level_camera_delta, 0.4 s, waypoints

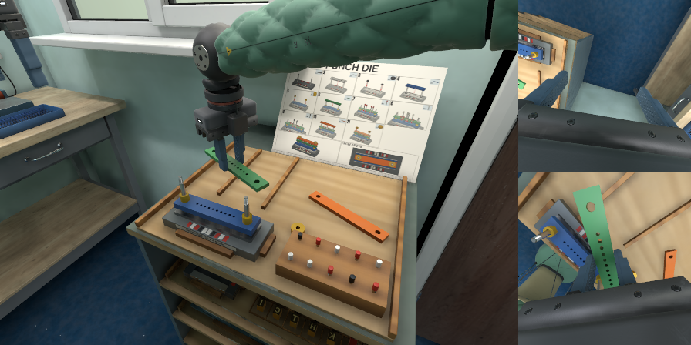R -66 286 464, 0 100 1, 77 0 63, 30. L -430 106 473, 0 100 0, -93 0 37, 110. Base. Camera 431, -2 56 83, 100 3 0

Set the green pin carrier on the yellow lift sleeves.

R458494443499453500489 L500500500 B500500500
